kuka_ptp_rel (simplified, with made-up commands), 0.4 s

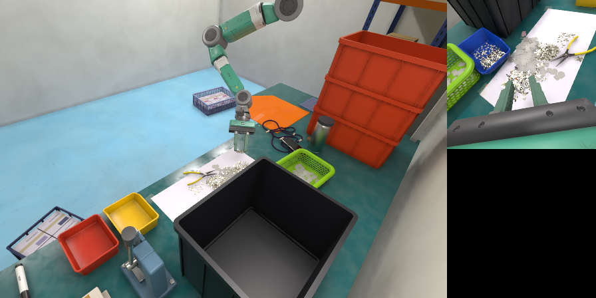R joints 62 64 -139 115 -14 -34 -105, 388 139 84, 58 50 -64, 65 -76 0, 30. Torso joints 260. Base. Camera 1041 572 713, -60 -48 -63, -68 73 9

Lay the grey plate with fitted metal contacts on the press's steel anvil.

PTP_REL {A1 -8.69, A2 5.89, A3 0.95, A4 -3.71, A5 2.17, A6 12.37, A7 -1.33}
GRIP(24.5)
